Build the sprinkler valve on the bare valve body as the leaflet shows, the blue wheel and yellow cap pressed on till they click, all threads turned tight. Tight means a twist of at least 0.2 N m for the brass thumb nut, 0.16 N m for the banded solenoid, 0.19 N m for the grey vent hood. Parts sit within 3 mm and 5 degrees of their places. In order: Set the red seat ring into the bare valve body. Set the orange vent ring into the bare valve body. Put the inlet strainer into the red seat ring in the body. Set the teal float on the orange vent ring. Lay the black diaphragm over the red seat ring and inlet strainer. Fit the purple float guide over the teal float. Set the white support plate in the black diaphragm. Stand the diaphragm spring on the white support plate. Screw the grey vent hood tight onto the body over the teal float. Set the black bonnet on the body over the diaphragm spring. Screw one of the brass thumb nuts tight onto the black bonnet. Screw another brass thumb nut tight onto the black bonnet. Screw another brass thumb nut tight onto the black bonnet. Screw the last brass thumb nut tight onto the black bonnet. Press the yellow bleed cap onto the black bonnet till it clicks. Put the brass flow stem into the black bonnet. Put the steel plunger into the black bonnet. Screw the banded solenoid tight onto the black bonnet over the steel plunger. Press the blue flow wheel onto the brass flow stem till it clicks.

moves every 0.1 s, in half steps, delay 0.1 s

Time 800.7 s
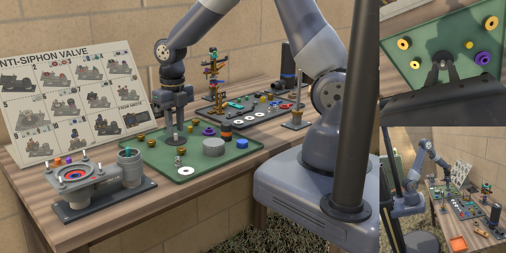C522 R486605494500600500579500561025e536483465

R502518501
hold
R502498501500498500500
R503498499500498500484
R501498498500500500500
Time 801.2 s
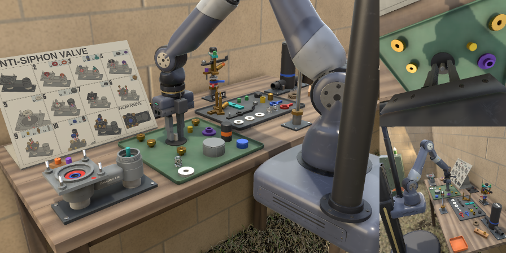C522 R486609494500600500579500561025e534485467

hold
R502500501
hold
hold
R502500501500500500497
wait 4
R500474496
R493452484
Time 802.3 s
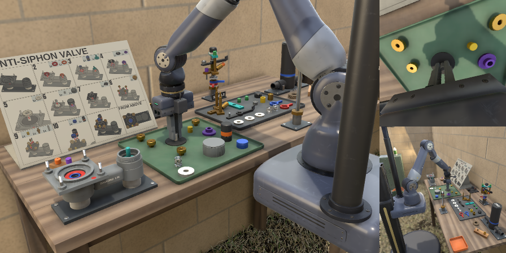C522 R486609494500600500579500561011e534485466

R475450455
R458460429
R449464414
R447466413
R447466413
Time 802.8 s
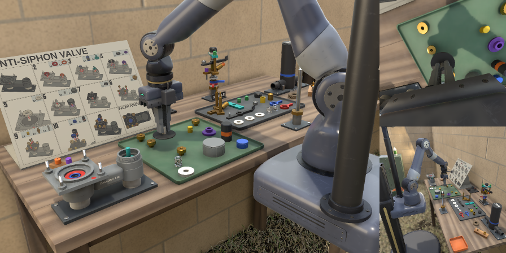C522 R477597480500600500579500561011e536481457

R448466411
R448466411
R449466414
R449464414
R449466414
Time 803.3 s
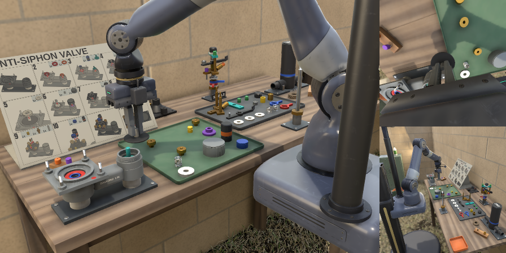C522 R464589458500600501579499561011e532482446

R449466414
R447466413
R449466414
R449466414
R454472423
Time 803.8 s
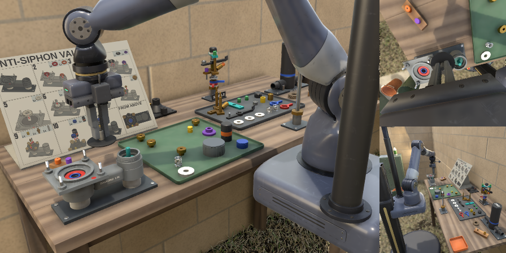C522 R447579432501600500579499561011e525487437

R459482431499500502500
R473502454
R488520478
R496516494
hold
